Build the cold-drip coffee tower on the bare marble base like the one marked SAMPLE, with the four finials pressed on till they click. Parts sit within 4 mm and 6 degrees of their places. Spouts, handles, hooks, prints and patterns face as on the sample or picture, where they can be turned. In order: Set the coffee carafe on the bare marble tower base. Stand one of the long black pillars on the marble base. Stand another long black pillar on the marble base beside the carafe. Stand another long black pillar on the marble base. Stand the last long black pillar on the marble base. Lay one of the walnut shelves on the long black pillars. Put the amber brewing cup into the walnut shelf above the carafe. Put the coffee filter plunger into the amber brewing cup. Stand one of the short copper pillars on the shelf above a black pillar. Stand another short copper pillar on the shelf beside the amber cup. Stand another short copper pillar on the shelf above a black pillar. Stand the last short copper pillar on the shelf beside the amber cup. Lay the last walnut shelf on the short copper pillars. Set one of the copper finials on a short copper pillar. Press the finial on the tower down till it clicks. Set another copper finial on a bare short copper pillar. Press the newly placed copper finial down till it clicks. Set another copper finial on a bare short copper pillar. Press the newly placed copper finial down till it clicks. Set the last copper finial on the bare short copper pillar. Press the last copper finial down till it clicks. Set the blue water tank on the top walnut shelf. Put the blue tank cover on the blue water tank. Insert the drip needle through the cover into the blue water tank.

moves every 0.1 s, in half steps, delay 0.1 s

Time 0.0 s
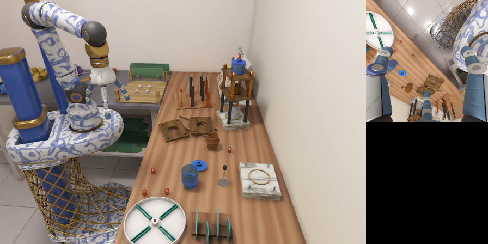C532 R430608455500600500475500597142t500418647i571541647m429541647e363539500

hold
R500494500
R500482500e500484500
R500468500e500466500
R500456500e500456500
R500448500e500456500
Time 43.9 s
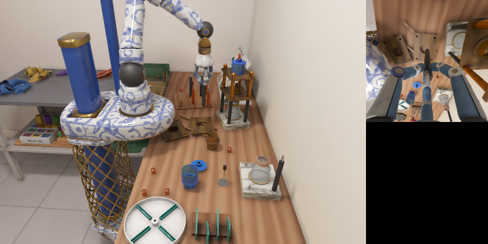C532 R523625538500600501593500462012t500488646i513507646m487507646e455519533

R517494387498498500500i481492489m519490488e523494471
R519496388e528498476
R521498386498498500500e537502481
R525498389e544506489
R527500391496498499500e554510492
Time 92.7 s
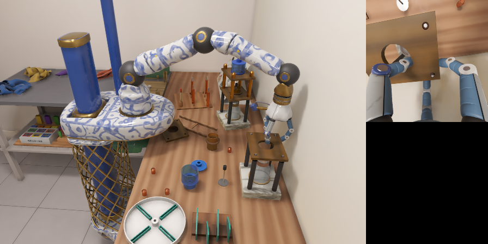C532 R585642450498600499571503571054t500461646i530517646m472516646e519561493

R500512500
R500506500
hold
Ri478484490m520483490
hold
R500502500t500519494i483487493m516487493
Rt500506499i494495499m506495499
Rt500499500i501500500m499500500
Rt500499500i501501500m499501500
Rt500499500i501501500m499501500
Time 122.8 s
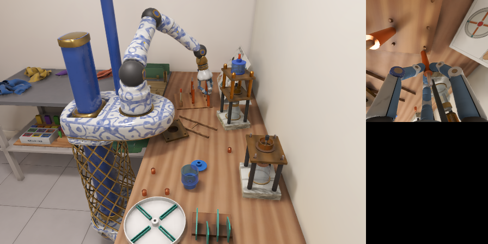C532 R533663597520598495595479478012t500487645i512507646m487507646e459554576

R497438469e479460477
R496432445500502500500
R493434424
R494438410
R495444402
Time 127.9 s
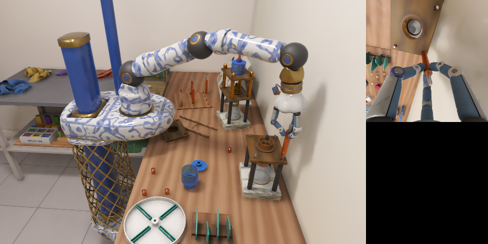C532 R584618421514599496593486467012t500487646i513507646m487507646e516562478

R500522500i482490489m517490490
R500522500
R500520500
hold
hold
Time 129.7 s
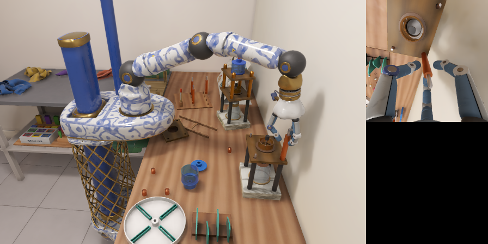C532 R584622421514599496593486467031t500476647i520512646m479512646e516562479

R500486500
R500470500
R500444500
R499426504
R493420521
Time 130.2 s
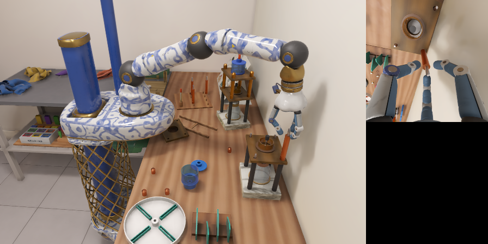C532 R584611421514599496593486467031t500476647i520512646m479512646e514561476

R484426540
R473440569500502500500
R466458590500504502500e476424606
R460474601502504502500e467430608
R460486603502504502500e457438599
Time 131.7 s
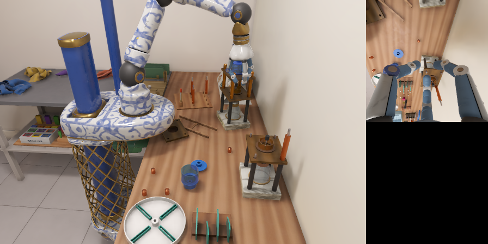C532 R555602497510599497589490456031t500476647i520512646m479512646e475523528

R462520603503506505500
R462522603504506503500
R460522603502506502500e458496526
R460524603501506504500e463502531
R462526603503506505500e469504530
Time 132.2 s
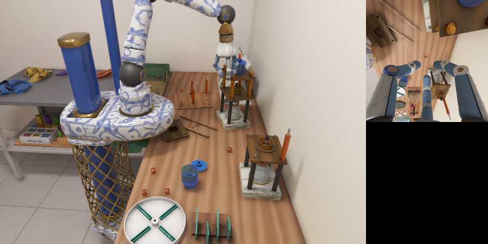C532 R544608525507600497587493451031t500476647i520512646m479512646e462521535

R463526599504506503500e471506528
R460528601504506503500
R462530601502506502500
R462532601502506502500
R462532601504506503500
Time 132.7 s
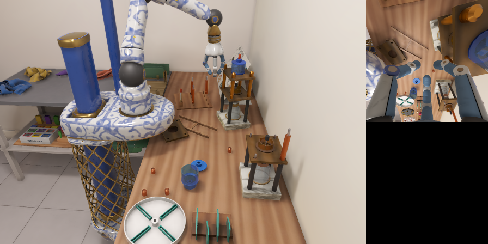C532 R533616552505600498584495446031t500476647i520512646m479512646e455524544

R463534599504504503500e481524546
R463536598502504502500
R463538599502506502500
R463540598504506503500
R463544596504504503500
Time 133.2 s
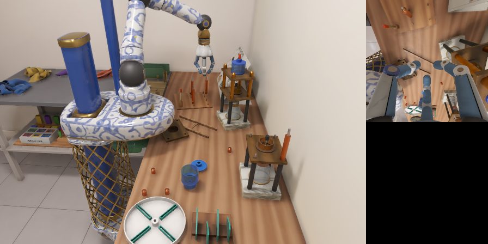C532 R523626578502600499581497441031t500476647i520512646m479512646e450532557

R463548596502504502500
R465550594502504502500e488544551
R466554590e488548549
R470558580504502501500e493546543
R476556567504504501500e497544536
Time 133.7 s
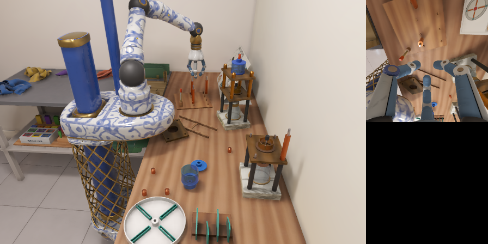C532 R513640603501600499579499438031t500476647i520512646m479512646e447544570

R483544546
R492530527
R497514510502500500500
R500504502
hold
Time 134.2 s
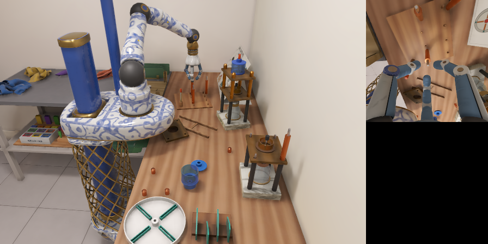C532 R511647610500600500578500437031t500476647i520512646m479512646e447549574

hold
hold
R499510492
R500522486
R500538488
R499552494
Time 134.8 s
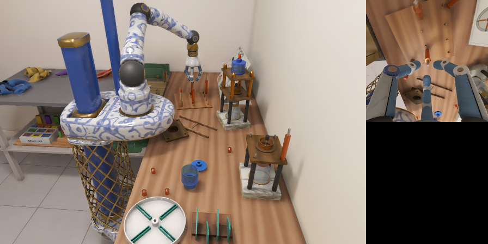C532 R511652608500600500578500437031t500476647i520512646m479512646e448550574

R501558496
R500552498
R500540498e506524515
R500528500
R500514500
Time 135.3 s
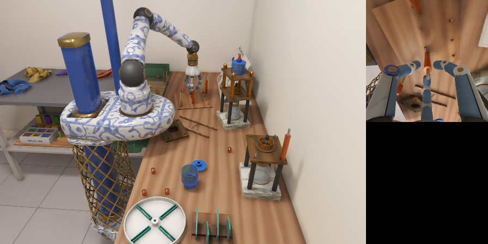C532 R511664607500600500578500437031t500476647i520512646m479512646e450556578

R500504500
hold
hold
Rt500506500i496498500m504498500
hold
Rt500506500i496498500m504498500
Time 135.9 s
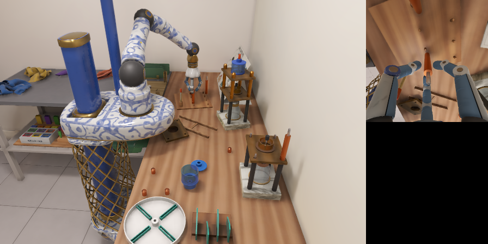C532 R511665607500600500578500437025t500481647i518511646m482511646e450556578

Rt500506500i496497500m504498500
Rt500505500i496497500m504498500
Rt500506500i496497500m504498500
Rt500506500i496498500m504497500
Rt500503498i496498498m503498498
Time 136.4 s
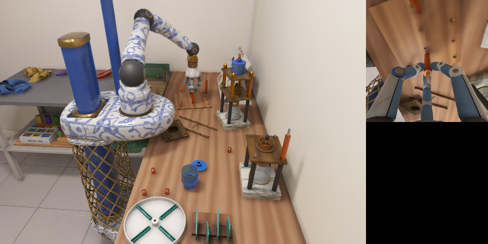C532 R511665607500600500578500437014t500487648i514508647m486509647e450556578

Rt500508495i489493494m511493494
Rt500513492i483489489m517490489
Rt500515491i481489488m519489488
Rt500514492
Rm518490489
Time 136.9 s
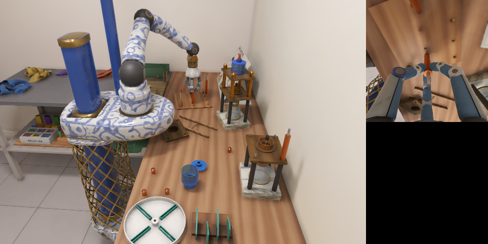C532 R511665607500600500578500437012t500489646i513508646m487508646e450556578

Rt500511494i485491491m515491491
Rt500509495i487492492m512493493
R500492498
R500478500i487493493
R501460492
R506440477
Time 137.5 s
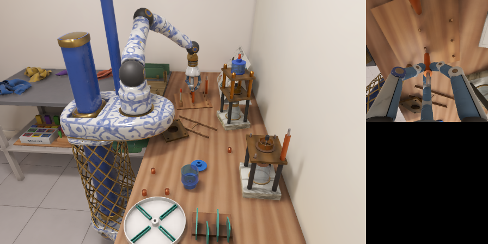C532 R511661607500600500578500437012t500488646i513507646m487508646e449554577

R512430451t500511495i486492492m514492492
R519434426500498500500t500513493i484491490m516491490
R524440409t500514493i482490489m518490489e505448456
R527448403498496502500
R528452399
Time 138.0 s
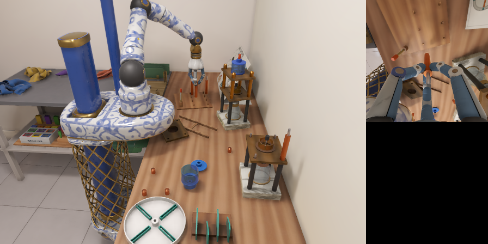C532 R517643585500600501579500439012t500488646i513507646m487508646e450539565

R528456395498496500500
R528458393498494500500
R528460395e517466454
R528462393498496502500e517472456
R528466393498494500500e519474454
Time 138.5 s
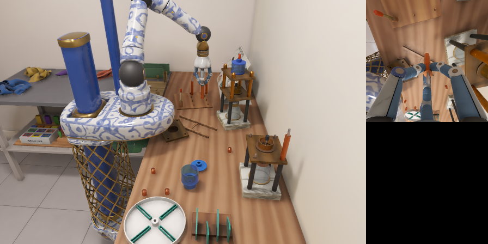C532 R523633560500600501582501443012t500488646i513507646m487508646e455528551

R529468391498494500500
R529468391498494500500
R529468391498494500500
R529470391496494501500
R529472391496494501500e527492470
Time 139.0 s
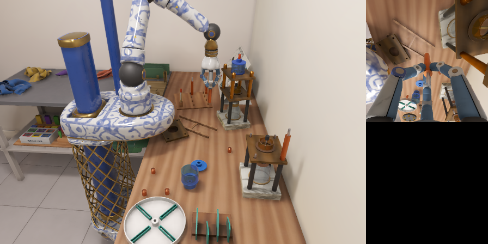C532 R531625531500600501585500448012t500488646i513507646m487508646e461522538

R530472393498494500500e529496472
R528472393498494500500e533498473
R529474389498494500500e538500474
R529476391498494500500e542504474
R528478393498494500500e546508475
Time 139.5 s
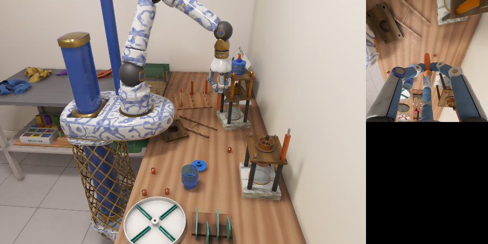C532 R539618502500600501588500453012t500488646i513507646m487508646e470522530

R526478393498494500500e551512473
R529478391498494500500e555516470
R529480391498494500500e558520466
R529482391498494500500e561524461
R529484391498494500500e561526457
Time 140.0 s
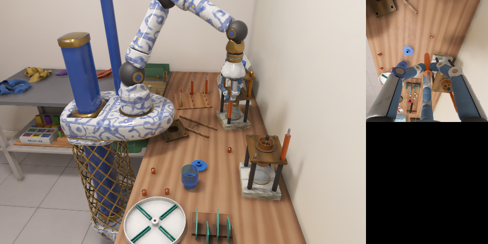C532 R548612470500600500591500458012t500488646i513507646m487508646e486526521

R527484391498494500500e560530449
R526486393e557532442
R529488391498496500500e557538434
R529492391500494498500e554542427
R529496391500494498500
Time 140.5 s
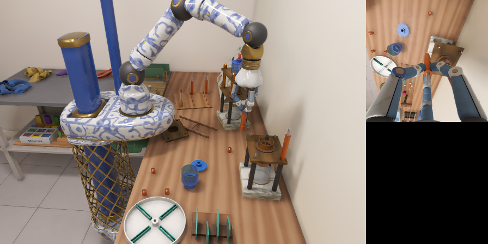C532 R555609444500600501592501462012t500488646i513507646m487508646e502536504

R528498395498496500500
R525500403498496500500
R520502422
R514504448
R508502471
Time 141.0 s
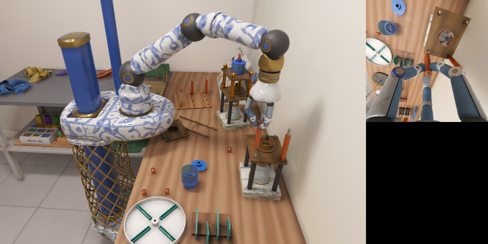C532 R561609421499600501593501464012t500488646i513507646m487508646e509549483

hold
hold
hold
hold
hold
R501508506500500498500
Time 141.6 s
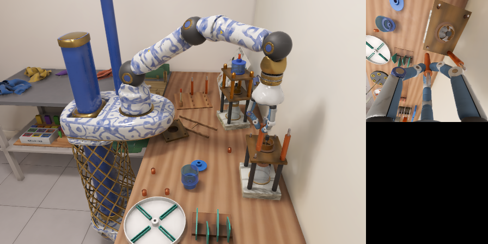C532 R561609419500600500593500464012t500488646i513507646m487508646e509550482

R500518514
R499526520502500498500
R499530520
R498528512500500498500
R499522504
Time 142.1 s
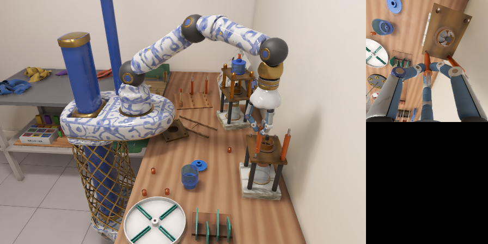C532 R561616423501600501593499464012t500488646i513507646m487508646e510548486

R500520500i482489488
R500522500e507510505
R500522500e507510505
R500522500e506508503
R500518500
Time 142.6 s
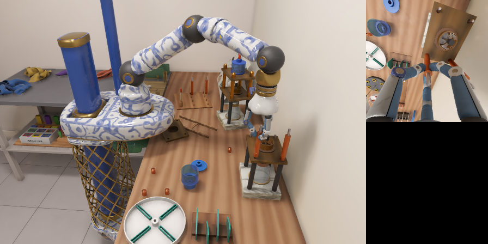C532 R561620424502600501593498464011t500488646i513507646m487508646e511550487

hold
R500506500
hold
Rt500510495i486492492m513493493
Rt500503499i495497498m505497498
Rt500499500i501500500m499500500
Rt500499500i501500500m499501500
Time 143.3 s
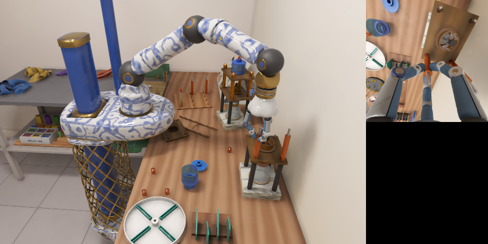C532 R561622424502600501593498464015t500487647i514508646m486508646e511550487

Rt500498500i501501500m499501500
Ri501501500m498501500
Rt500493500i505503500m495503500
Rt500491500i507504500m493504500
R500500500i505503500m495503500
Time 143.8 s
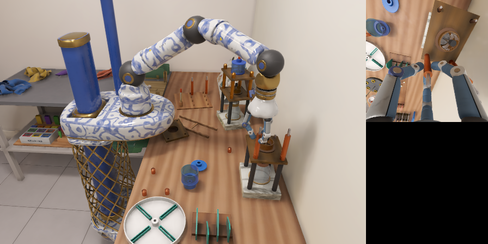C532 R561622424502600501593499464026t500480647i518510646m481511646e511550487

Rm498501500
hold
hold
R500486500
R500470500
R500448500
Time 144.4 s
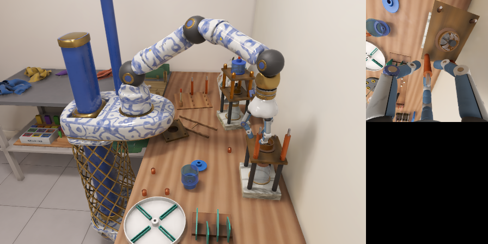C532 R561619424502600501593499464032t500476647i521512646m479512646e511549487

R498432502
R490436515
R483452534
R471468560500498500500
R459484583500496498500e458442579
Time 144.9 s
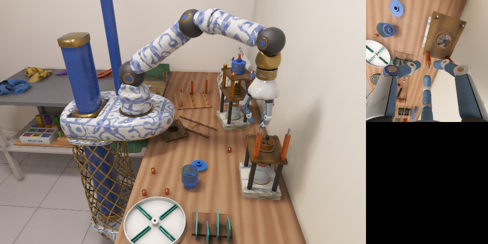C532 R559606429502600501593498464032t500476647i521512646m479512646e505540493

R453498596e449442583
R454506600502496500500e440444576
R456510601502494500500e433450565
R458514603500492500500
R462516603500492500500
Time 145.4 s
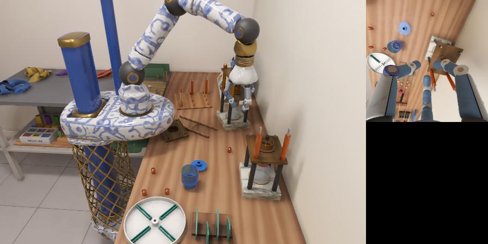C532 R547607455504600501595497469032t500476647i521512646m479512646e487526512

R466518602502492500500
R470520603502492500500
R472520603500492500500
R476520606500492500500
R478522606502492498500
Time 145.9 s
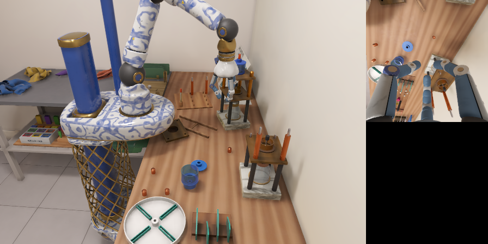C532 R538612482505600501597495477032t500476647i521512646m479512646e467518517

R480524606502492498500
R482522606502492498500e465492501
R484522605502490498500
R488524607500490498500
R490524606500490498500
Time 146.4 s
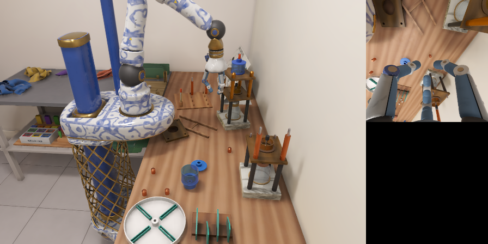C532 R533619511507600502599494485032t500476647i521512646m479512646e458516517

R490524608502490498500
R492524608502490498500
R496524609500490498500
R498524607500490498500e505518561
R500524607502490498500e504522563
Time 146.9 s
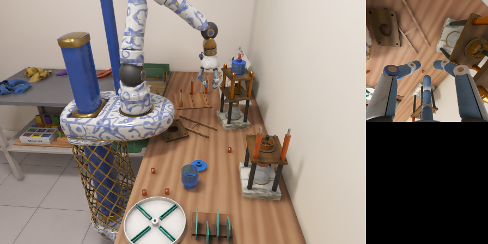C532 R531625540508600501599492494032t500476647i521512646m479512646e459519530

R501524609502490498500e504526563
R504524608501490496500e505528561
R504524606501490496500e505530561
R506524606502490498500e507534562
R508524608502490498500
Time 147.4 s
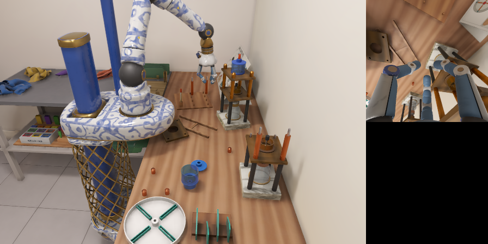C532 R531632569510600501599490503032t500476647i521512646m479512646e460527548

R508524608501490496500
R508524606501490496500
R508522606502492498500
R510522607502492498500
R510522607500490498500e512560554
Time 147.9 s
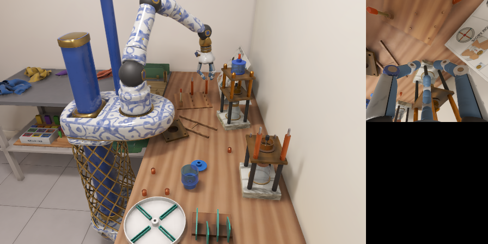C532 R533639601511599502599489511032t500476647i521512646m479512646e463540563

R510522609501492496500e512566554
R508522608503492496500e517568549
R506522608502492498500
R506520606500492498500
R503518602500494498500
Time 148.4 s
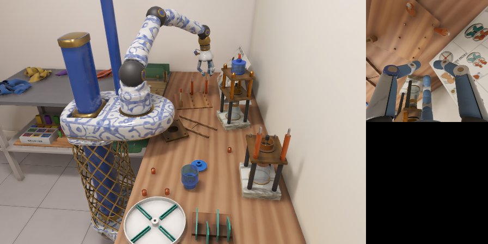C532 R534644627512599502598487518032t500476647i521512646m479512646e469560577

R499516589502494498500
R499510562
R500504538
R501500518
hold
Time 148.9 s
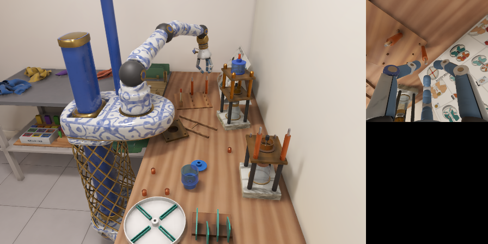C532 R534647645513599503597486520032t500476647i521512646m479512646e475575580

hold
R502500498500498500500
hold
hold
hold
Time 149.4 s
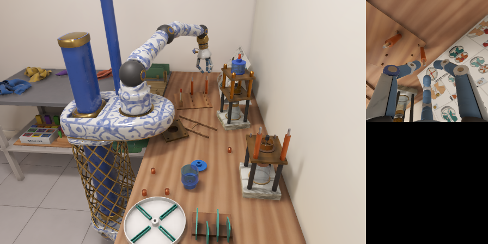C532 R534647645513599503597486521032t500476647i521512646m479512646e475575580

R503508492
R506520487
R506536487
R503550492
R503556496
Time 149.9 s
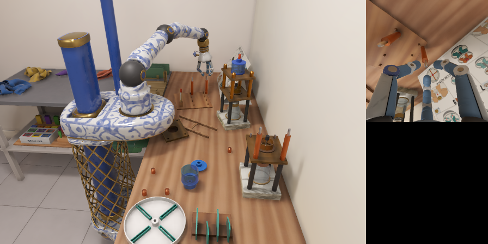C532 R535655643513599503597486521032t500476647i521512646m479512646e475576581

R500552498
R500540500
R500526500
R500514500
hold
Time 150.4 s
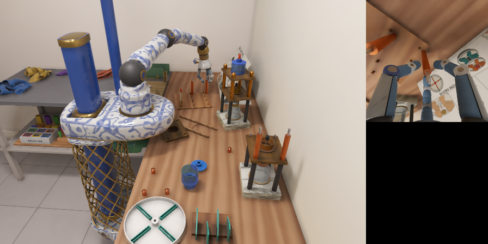C532 R535664643513599503597486521032t500476647i521512646m479512646e476581582

hold
hold
Rt500505500i496498500m503498500
hold
Rt500505500i496498500m503498500
Rt500505500i496498500m503498500
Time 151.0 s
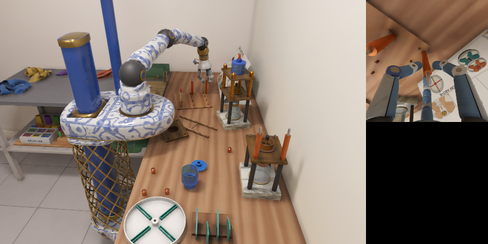C532 R535664643513599503597486521024t500481647i518510646m482511646e476581582

Rt500505500i496498500m503498500
Rt500505500i496498500m503498500
Rt500505500i496498500m504498500
Rt500505500i496497500
Rt500503498i496497498m504498498
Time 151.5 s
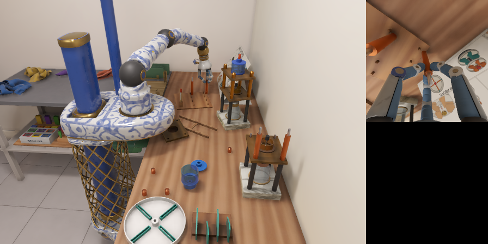C532 R535664643513599503597486521015t500487647i514508647m485509647e476581582

Rt500508495i489493493m511493494
Rt500513492i482490488m517489489
Rt500515492i482490488m518490489
Rt500514492
hold
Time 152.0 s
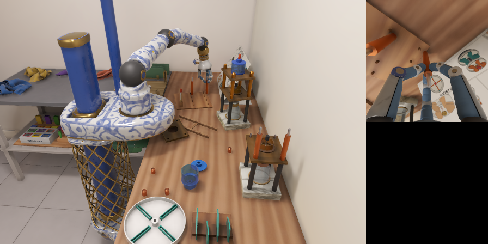C532 R535664643513599503597486521011t500489646i512506646m486508646e476581582

Ri483491490
Rt500513493
hold
R500492500
R500478500
R497458493i482492489m518490489
